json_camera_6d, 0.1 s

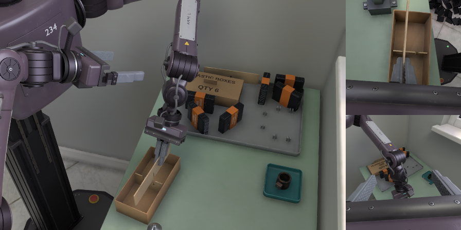R -113 -111 909, 73 -9 68, 63 45 -63, 110. L -40 132 1181, -21 93 31, -90 -31 31, 3. Base. Camera 1052, 0 -70 -72
{"right": {"position": [-0.113, -0.111, 0.909], "rotation": [0.250, -0.887, -0.389, 0.635, 0.454, -0.625], "gripper": 0.110}, "left": {"position": [-0.040, 0.132, 1.181], "rotation": [-0.385, 0.212, -0.898, -0.898, -0.312, 0.312], "gripper": 0.003}, "base": [0.000, 0.000, 0.000]}

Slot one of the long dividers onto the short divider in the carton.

{"right": {"position": [-0.113, -0.111, 0.910], "rotation": [0.251, -0.886, -0.389, 0.635, 0.454, -0.625], "gripper": 0.110}, "left": {"position": [-0.040, 0.132, 1.183], "rotation": [-0.385, 0.212, -0.898, -0.898, -0.312, 0.312], "gripper": 0.003}, "base": [0.000, 0.000, 0.000]}
